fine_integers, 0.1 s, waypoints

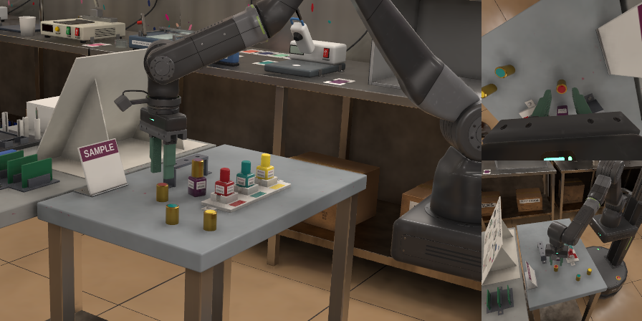R 603 300 866, 0 0 -100, 92 -39 0, 41. Base. Camera -338 1556 1330, 50 -82 -27, -85 -52 4
60293,30030,86572,26236,17278,52,4074,0,0,0

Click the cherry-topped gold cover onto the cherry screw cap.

60301,29980,83656,26238,17276,50,4074,-29,-29,-1
